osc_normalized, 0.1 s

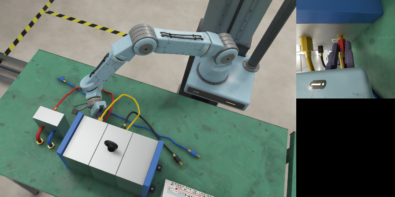R 561 -394 45, 79 57 -22, 0 -36 -93, 17. Base. Camera 965 -98 1069, -51 -13 -85, -34 94 6

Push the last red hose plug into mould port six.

[0.031, 0.000, -0.003, 0.000, 0.000, 0.000, 1.00, 0.000, 0.000, 0.000]
